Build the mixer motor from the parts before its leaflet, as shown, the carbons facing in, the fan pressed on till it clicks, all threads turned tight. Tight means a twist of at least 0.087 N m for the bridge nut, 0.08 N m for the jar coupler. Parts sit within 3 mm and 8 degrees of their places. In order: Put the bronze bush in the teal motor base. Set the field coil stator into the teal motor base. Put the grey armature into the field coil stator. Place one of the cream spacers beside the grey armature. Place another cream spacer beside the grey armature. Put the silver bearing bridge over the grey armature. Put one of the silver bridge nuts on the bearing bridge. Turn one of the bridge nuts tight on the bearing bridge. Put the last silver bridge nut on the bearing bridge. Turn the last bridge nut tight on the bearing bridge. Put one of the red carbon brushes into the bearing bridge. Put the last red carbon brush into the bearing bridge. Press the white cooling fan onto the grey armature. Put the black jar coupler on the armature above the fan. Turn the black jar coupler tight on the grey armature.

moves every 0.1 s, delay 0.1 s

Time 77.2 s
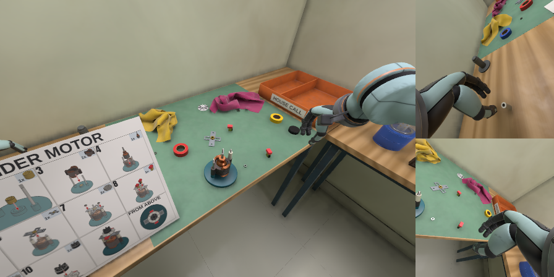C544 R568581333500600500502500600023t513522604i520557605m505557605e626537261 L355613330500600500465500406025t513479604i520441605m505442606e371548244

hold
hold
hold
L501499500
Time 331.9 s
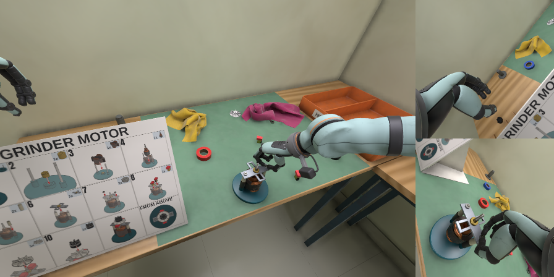C544 R545609329500600500425500566000t514528590i517547592m505537558e617534275 L414551317500600500523500403023t513478604i520443605m505443606e375522235

Rm500500497
hold
hold
R501501498500508500500m500500498
R501501498500522500500
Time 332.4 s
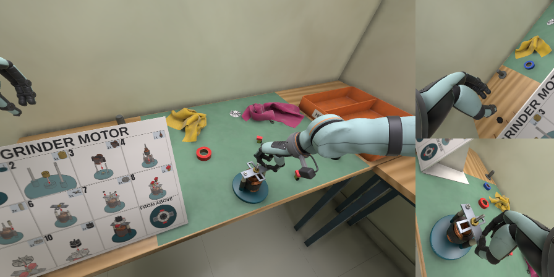C544 R545609329500600500425500566001t514528590i515547592m505537555e617534276 L414551317500600500523500403023t513478604i520443605m505443606e375522235

R502501498500534500500
R502500499500542500500m500501499
R501500499501546500500
R501500498501547500500
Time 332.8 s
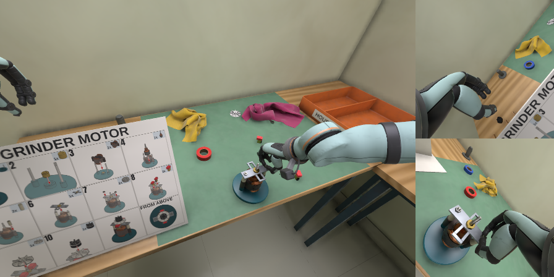C544 R545610329500600499463501593000t514529590i516546591m505537554e616535278 L414551317500600500523500403023t513478604i520443605m505443606e376522235

R501499499501547500500e468494529
R501499499501546499500
R500499498500543499500
R500499498500539499500
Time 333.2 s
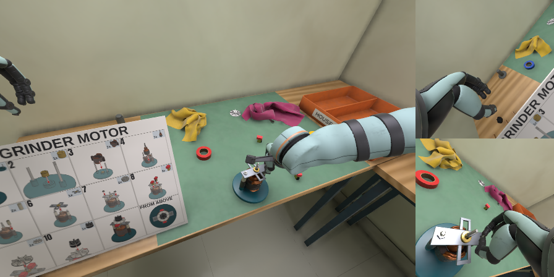C544 R546609328499600500533500594000t514529590i516546591m505537553e604533289 L414550317500600500523500403023t513478604i520443605m505443606e376522235

R501499498500529499500
R500499499
R500499499500503499500
hold
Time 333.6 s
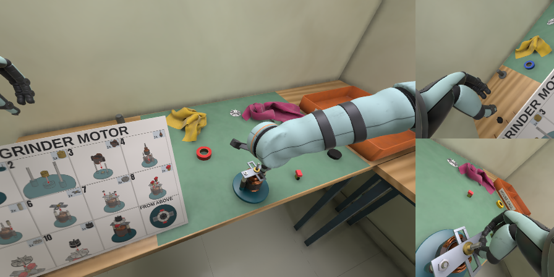C544 R546609328500600500568500574000t514529590i516546591m505537553e594529294 L414550317500600500523500403023t513478604i520443605m505443606e376522235

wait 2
Rt501505498i501495497
Rt500502499i500498499
Rt500499500i500501500
Rt500498500i500501500
R501499499i500502500
Rt501497500i500502500
Rt500494500i499507500m500500501
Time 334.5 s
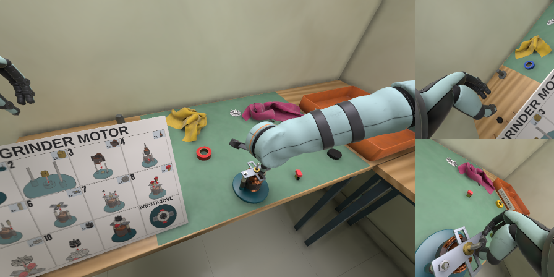C544 R546609328500600500568500573003t514527590i516548591m505537553e593529295 L414550317500600500523500403023t513478604i520443605m505443606e376522235

Rt500495501i498509500m500499505
Rt500498501i498509500m500499506
Rt501501500i499506500m500499506
Rt501502500i500501500m500500504
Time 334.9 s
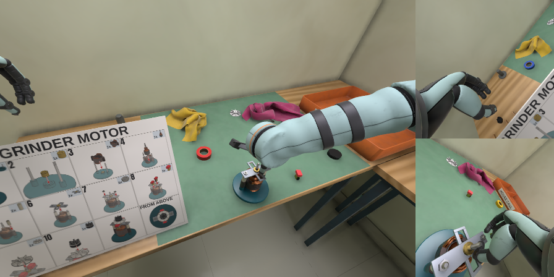C544 R546609328500600500568500573012t514522590i514557591m505536558e593529295 L414550317500600500523500403023t513478604i520443605m505443606e376522235

R500498499i500498500m500500503
R500497499
hold
R501498499500498500500
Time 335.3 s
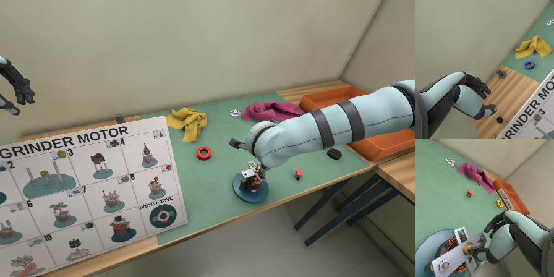C544 R545609328500600500568500573010t515524590i514556591m505536562e593529295 L414550317500600500523500403023t513478604i520443605m505443606e376522235

R501498500500485500500
R501498500500470501500
R501498500500460501500
R501498499501455501500e537512474
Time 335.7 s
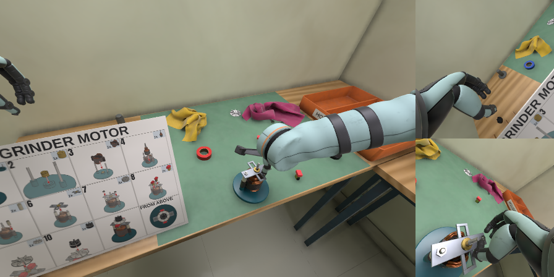C544 R545608328500600499534501594010t515524590i514556591m505536562e604533289 L414550317500600500523500403023t513478604i520443605m505443606e376522235

R501499499501451501500
R500499500500449500500
R500499500500450500500
R499498499500451501500
